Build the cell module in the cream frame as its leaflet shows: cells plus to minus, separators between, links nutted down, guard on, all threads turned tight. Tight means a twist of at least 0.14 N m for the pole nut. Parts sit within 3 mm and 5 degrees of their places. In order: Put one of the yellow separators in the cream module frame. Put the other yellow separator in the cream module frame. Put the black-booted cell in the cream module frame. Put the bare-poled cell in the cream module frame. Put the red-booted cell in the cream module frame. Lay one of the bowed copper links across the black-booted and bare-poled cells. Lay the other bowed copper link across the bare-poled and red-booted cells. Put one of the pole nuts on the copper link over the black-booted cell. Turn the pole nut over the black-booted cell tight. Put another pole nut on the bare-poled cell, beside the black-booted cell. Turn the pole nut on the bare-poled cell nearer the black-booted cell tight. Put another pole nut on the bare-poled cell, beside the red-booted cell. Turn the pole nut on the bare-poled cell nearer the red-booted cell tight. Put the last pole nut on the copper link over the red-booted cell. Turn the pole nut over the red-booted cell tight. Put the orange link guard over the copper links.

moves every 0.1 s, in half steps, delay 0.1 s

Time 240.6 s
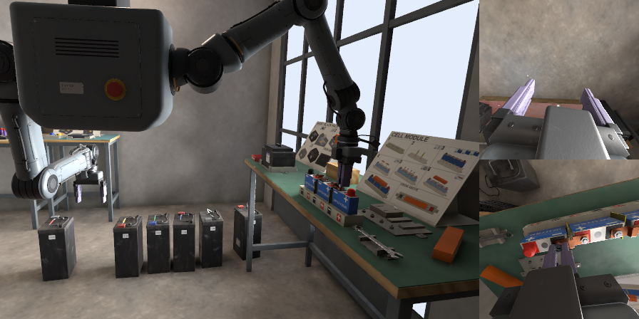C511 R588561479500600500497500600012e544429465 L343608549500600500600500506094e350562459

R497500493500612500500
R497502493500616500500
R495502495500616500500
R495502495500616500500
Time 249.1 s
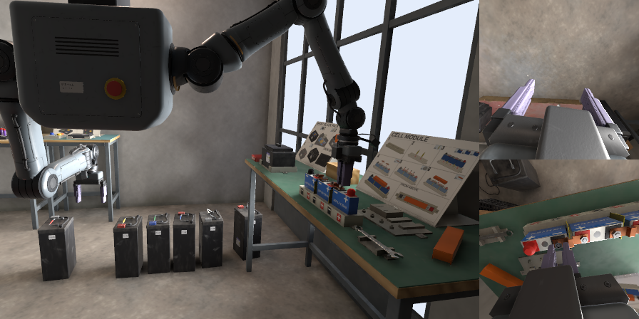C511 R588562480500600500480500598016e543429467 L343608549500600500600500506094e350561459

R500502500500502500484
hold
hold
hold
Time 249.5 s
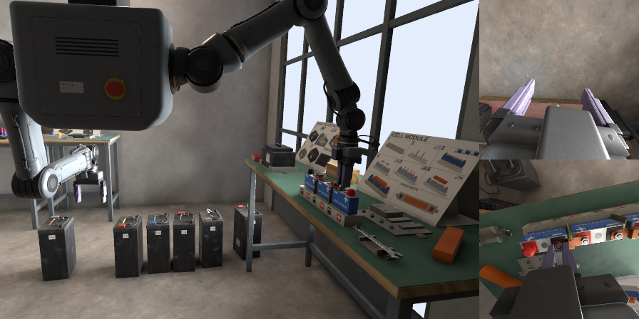C511 R588562480500600500481500598012e544429467 L343608549500600500600500506094e350561459

hold
hold
R500500498500508500500
R499500496500550500500
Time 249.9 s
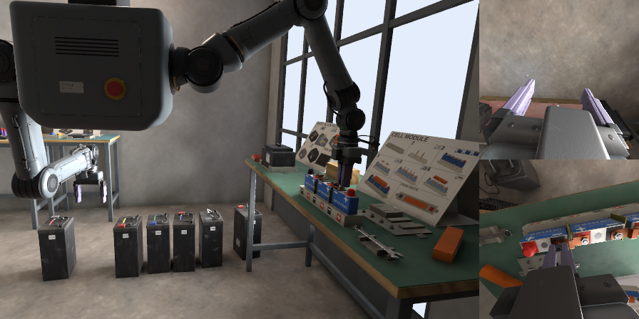C511 R588562480500600500483500599012e544429467 L343608549500600500600500506094e350561459

R499500494500594500500
R497500493500612500500
R497500493500614500500e507506463
R495500495500614500500
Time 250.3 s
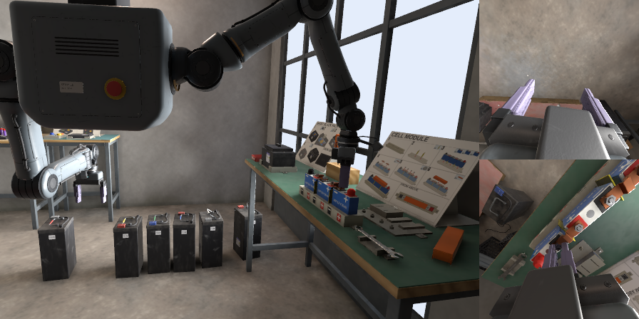C511 R588562478501600500559500581012e545429458 L343608549500600500600500506094e350561459

R494500497500616500500
R492500499500616500500
R492500499502616500500
R494502501502616500500e505512464
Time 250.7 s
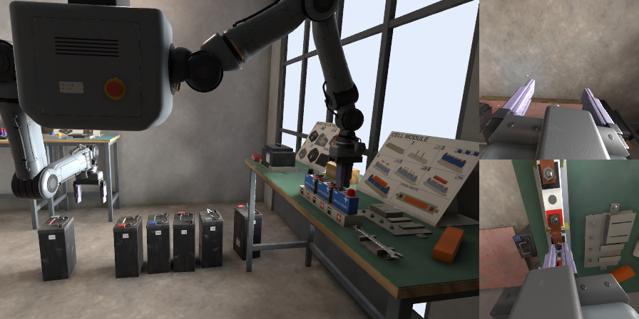C511 R586562477501600500600499505012e547432448 L343608549500600500600500506094e350561459

R493502503500616500500
R493502505500616500500
R495502507502616500500
R497502508502616500500
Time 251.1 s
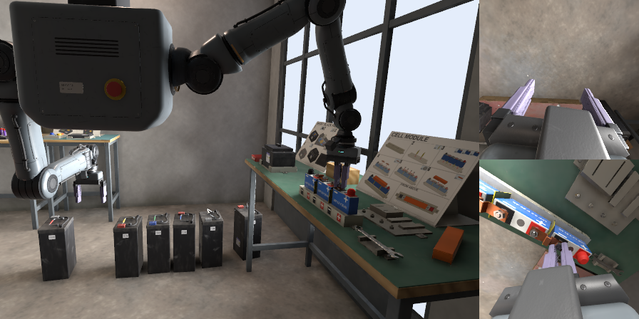C511 R584562478500600500566500425012e548435441 L343608549500600500600500506094e350561459

R499502508500608500500
R499502506500566500500
R502500502502522500500
hold
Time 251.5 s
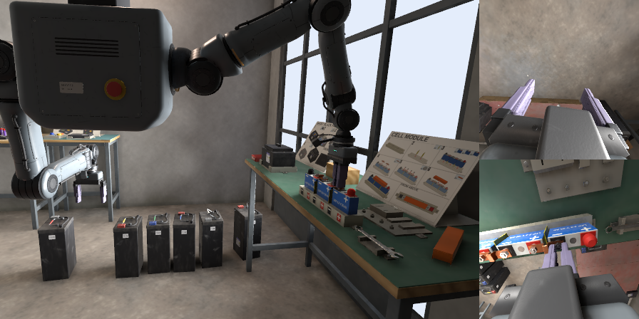C511 R584562479500600500519500402012e549439437 L343608549500600500600500506094e350561459

hold
R502500500500500498510
R502500500500500498504
R502496500
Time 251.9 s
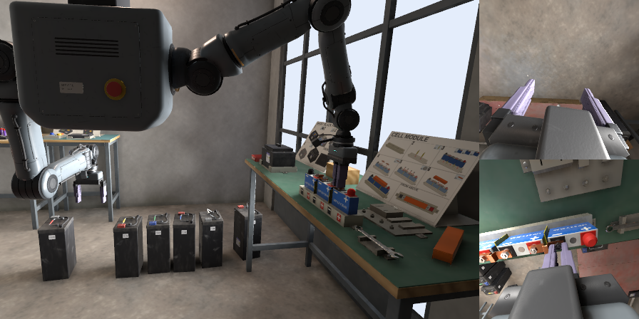C511 R584562479500600500519500402013e549439437 L343608549500600500600500506094e350561459

R502488500
R499486504500472500500
R502492500500426500500e493478523
R503500492500394502500e491474531
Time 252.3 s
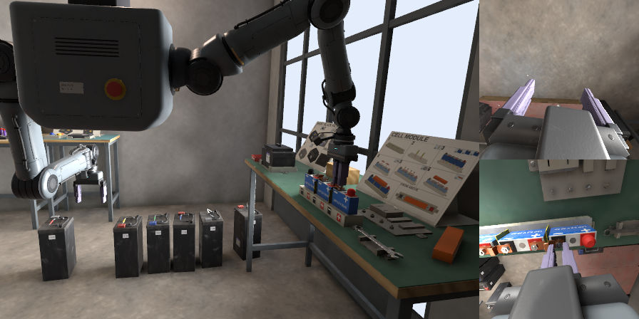C511 R584560479501600500545500411016e548436439 L343608549500600500600500506094e350561459

R505500493500384502500e491478531
R507500495500384500500e491482531
R507500497500384500500
R506500499500384500500
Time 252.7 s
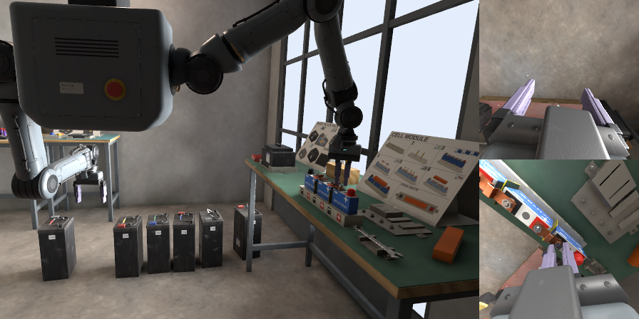C511 R586560477500600500598500479016e546431447 L343608549500600500600500506094e350562459

R508500501500384500500
R508500501500384500500e494486542
R506500503500384500500e491488545
R505500505500384500500
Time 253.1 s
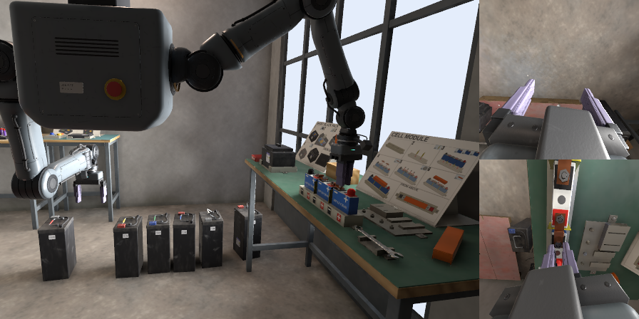C511 R587560478500600500577500563016e545429456 L343608549500600500600500506094e350561459

R503500507500384500500
R503498507500384500500
R503500507500384500500e491494547
R501504504502410500500
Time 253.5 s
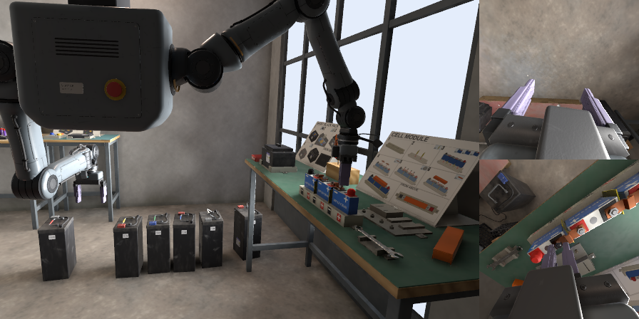C511 R588560479500600499499501600016e543428465 L343608549500600500600500506094e350561459

R500512502502458500500
R500514500
R500506500
R500500500500502500484
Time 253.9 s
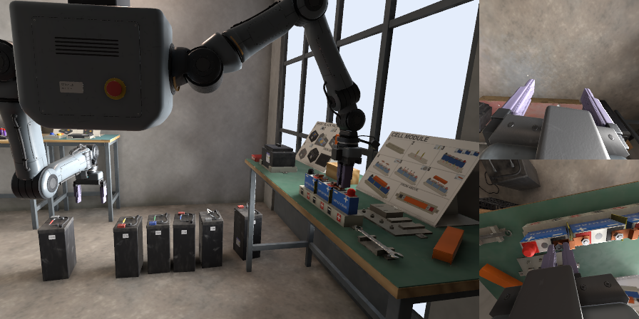C511 R588562480500600500480500598016e544429467 L343608549500600500600500506094e350561459

hold
hold
hold
hold
hold
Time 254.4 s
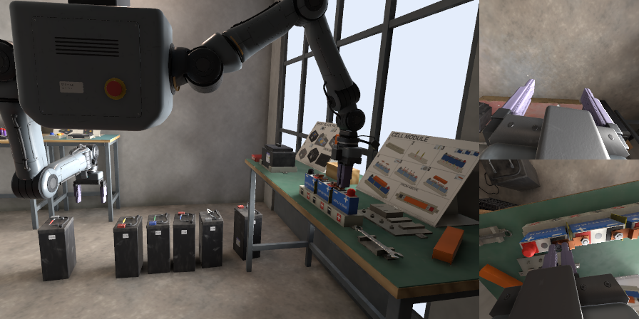C511 R588562480500600500481500598012e544429467 L343608549500600500600500506094e350561459

R500500498500526500500
R499500496500574500500
R499500494500606500500
R497500493500614500500e508504461
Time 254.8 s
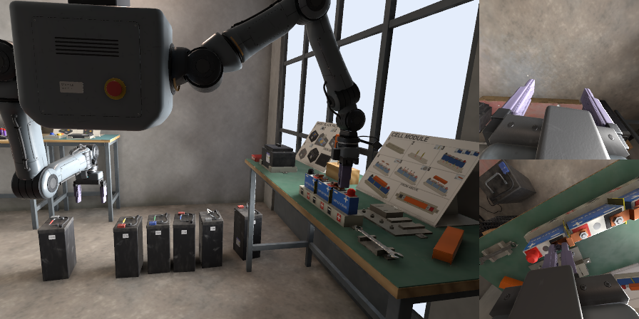C511 R588562479500600500529500596012e545429461 L343608549500600500600500506094e350561459

R495500493500616500500
R495500495500616500500
R494500497500616500500
R492500499500616500500
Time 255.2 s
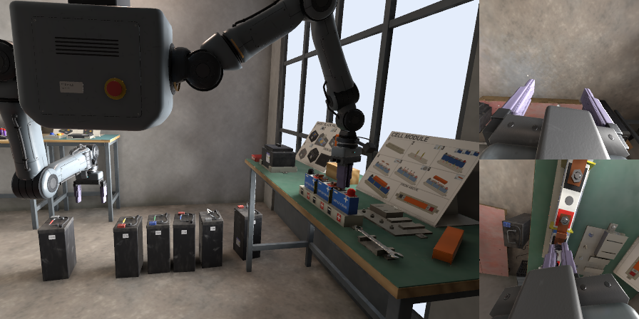C511 R587562477501600500593499537012e547431452 L343608549500600500600500506094e350561459

R492500501502616500500e505512466
R493500503502616500500
R493500503500616502500
R495500505502616500500
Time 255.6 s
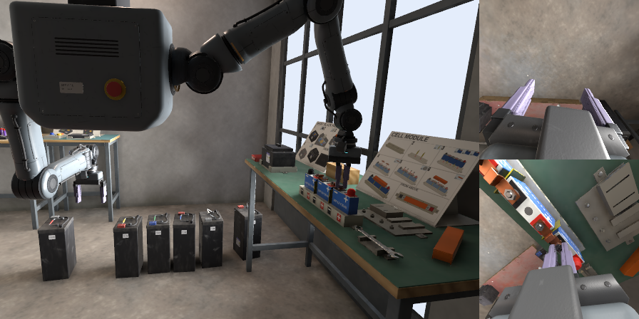C511 R585562478500600499587499451012e548434444 L343608549500600500600500506094e350561459

R495500507502616500500
R497500508502616500500
R499500506500590500500
R499500504500542500500
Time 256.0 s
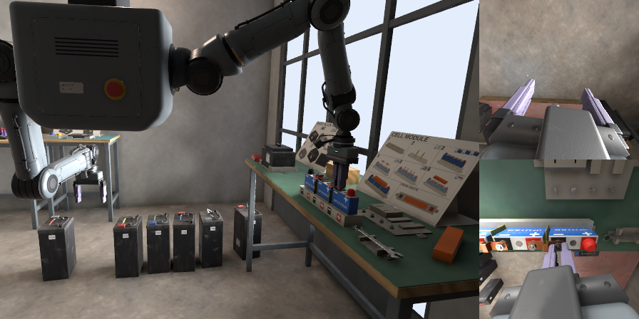C511 R584562479500600499524499403012e549439438 L343608549500600500600500506094e350561459

hold
hold
hold
R502500500502500500510
R502500500502500500504
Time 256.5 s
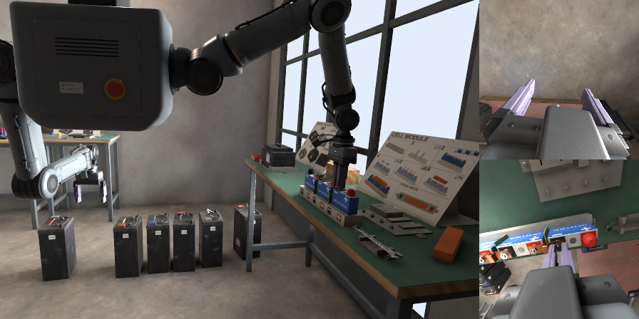C511 R584562479500600500519500402012e549439437 L343608549500600500600500506094e350561459

R502496500
R502488500
R502484498500472500500e491480509
R501492496500424500500
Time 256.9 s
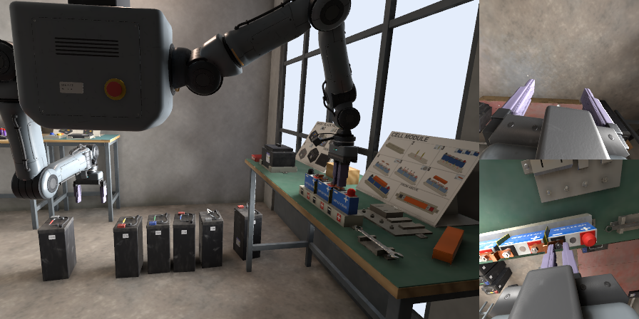C511 R584560479500600500528500404016e548437438 L343608549500600500600500506094e350561459

R501500494500394500500
R505500495500386500500
R507500495500384500500
R507500497500384500500
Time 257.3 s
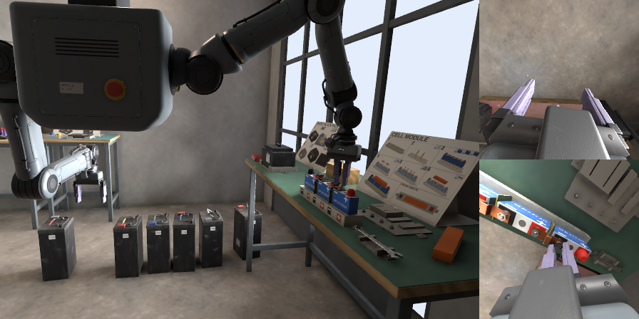C511 R585560478500600500591500458016e547432444 L343608549500600500600500506094e350561459

R506500499500384500500e492482541
R508500501500384500500
R508500503500384500500
R506500503500384500500
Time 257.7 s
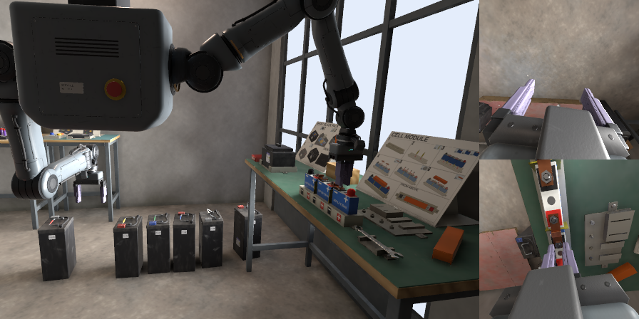C511 R587560478500600500590500544016e545429453 L343608549500600500600500506094e350561459

R506500503500384500500
R505500507500384500500e491492545
R503498507500384498500
R501498506500384500500
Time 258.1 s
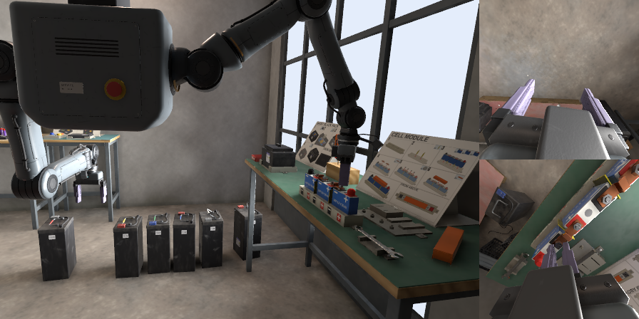C511 R588560479500600500521500598016e544428463 L343608549500600500600500506094e350561459

R501504504500412500500
R502514502502458500500
R500514500
hold
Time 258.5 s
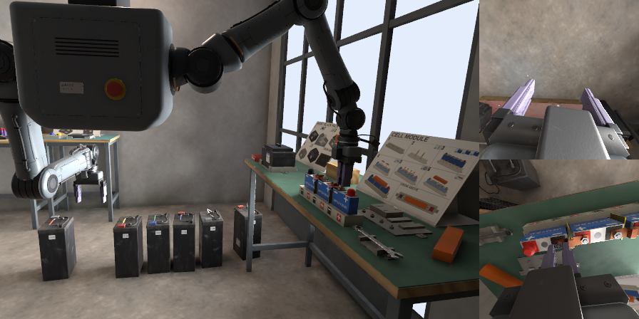C511 R588562479500600500480500598016e544429466 L343608549500600500600500506094e350561459

R500500500500500500484
hold
hold
hold
hold
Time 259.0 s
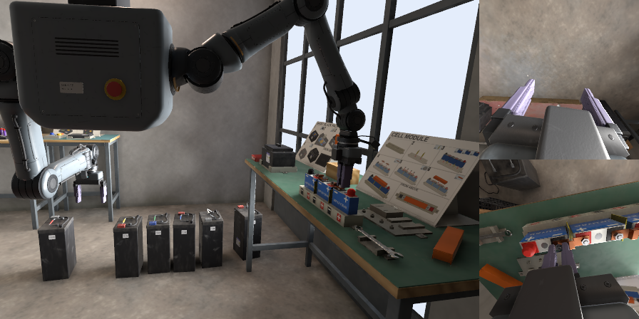C511 R588562480500600500480500598012e544429466 L343608549500600500600500506094e350561459

hold
R500500498500528500500e500500498
R501500496500576500500
R499502494500606500500
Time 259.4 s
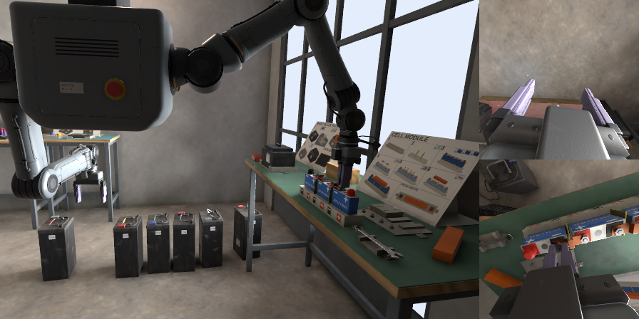C511 R588562479500600500507500600012e544429464 L343608549500600500600500506094e350561459

R497502493500614500500
R495502493500616500500
R495502495500616500500
R494502497500616500500e507508465
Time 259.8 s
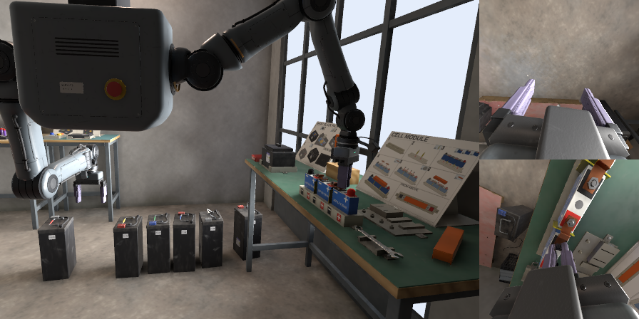C511 R587562478501600500582499557012e546430454 L343608549500600500600500506094e350561459

R492502499500616500500
R492502501500616500500
R494502501502616500500
R493502503502616500500
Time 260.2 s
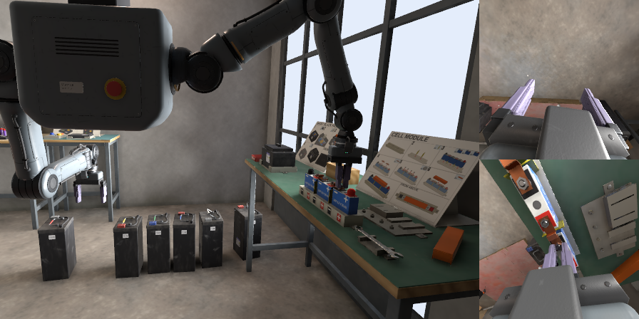C511 R585562477501600500596499471012e548433446 L343608549500600500600500506094e350561459

R495502505500616500500
R495502507502616500500e506518475
R497502508502616500500
R499502506502588500500
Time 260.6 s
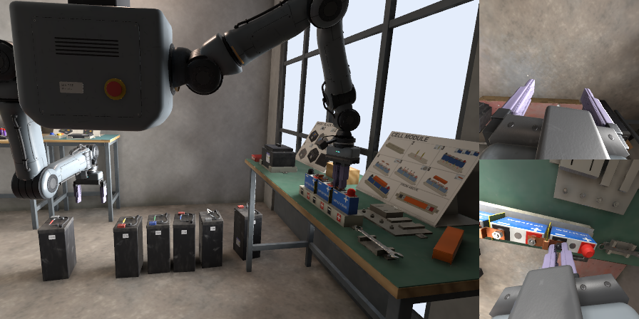C511 R584562479500600500537499407012e549437439 L343608549500600500600500506094e350561459

R499502504502542500500
hold
R502502500500500500500
hold
R502502500500498500510
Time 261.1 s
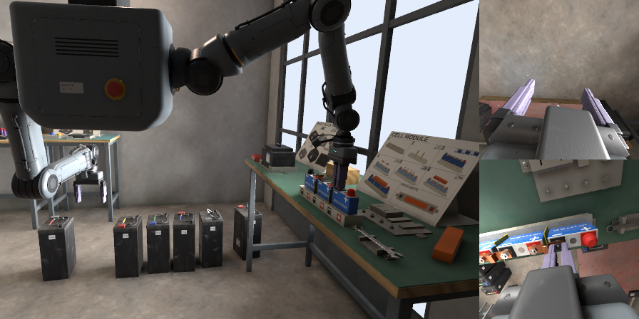C511 R584562479500600500519500402012e549438438 L343608549500600500600500506094e350561459

R502502500500498500504
R502496500
R500488500
R499484504502472500500
R502492498500426500500
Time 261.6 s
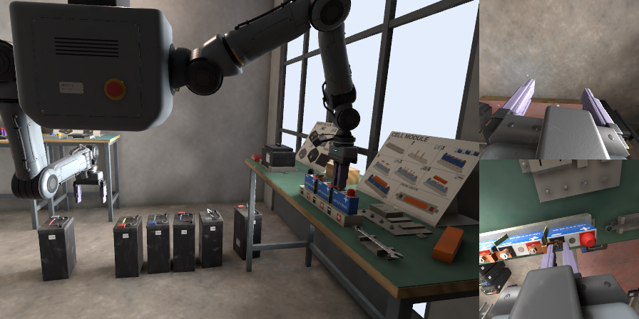C511 R584561479500600500522500403016e549437438 L343608549500600500600500506094e350561459

R505498493500394500500
R505500493500384500500
R507500495500384500500e491478535
R506500499500384500500
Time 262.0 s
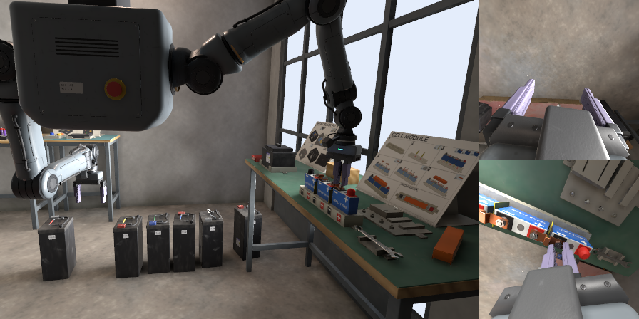C511 R585560478500600500585500448016e547432444 L343608549500600500600500506094e350561459

R508500499500384500500
R508500501500384500500
R506500501500384500500
R506500503500384500500e491488545
